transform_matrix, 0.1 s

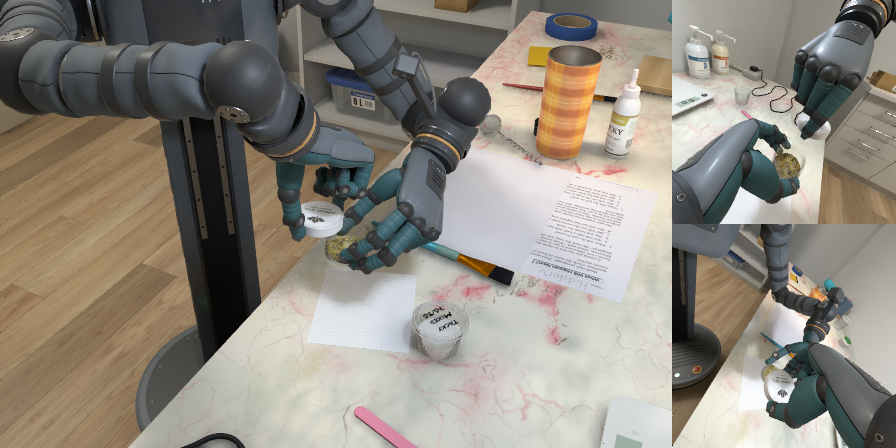R 437 78 170, 0 0 -100, -59 80 0, 29, tips 18 17 124, 14 77 125, 6 45 62, -10 43 56, -22 42 51. L 414 120 108, -7 -79 -60, -100 9 0, 42, tips 15 -18 125, 24 -74 125, 7 -75 125, -10 -42 56, -22 -41 51. Camera 1021 -64 594, -78 21 -59, 28 96 -2
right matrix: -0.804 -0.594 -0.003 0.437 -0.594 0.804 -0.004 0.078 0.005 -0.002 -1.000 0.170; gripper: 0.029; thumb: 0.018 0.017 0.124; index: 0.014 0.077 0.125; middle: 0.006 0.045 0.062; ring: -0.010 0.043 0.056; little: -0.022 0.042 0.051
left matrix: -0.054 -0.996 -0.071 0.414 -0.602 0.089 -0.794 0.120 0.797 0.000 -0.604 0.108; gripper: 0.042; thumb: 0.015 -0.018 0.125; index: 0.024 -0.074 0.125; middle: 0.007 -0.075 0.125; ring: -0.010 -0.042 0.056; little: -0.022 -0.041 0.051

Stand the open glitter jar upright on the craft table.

right matrix: -0.866 -0.499 -0.004 0.460 -0.499 0.866 -0.005 0.062 0.006 -0.002 -1.000 0.153; gripper: 0.014; thumb: 0.017 0.043 0.118; index: 0.018 0.052 0.119
left matrix: -0.036 -0.999 -0.041 0.445 -0.616 0.054 -0.786 0.141 0.787 -0.003 -0.617 0.108; gripper: 0.026; thumb: 0.017 -0.044 0.119; index: 0.022 -0.061 0.123; middle: 0.006 -0.062 0.121; ring: -0.011 -0.043 0.056; little: -0.021 -0.041 0.051
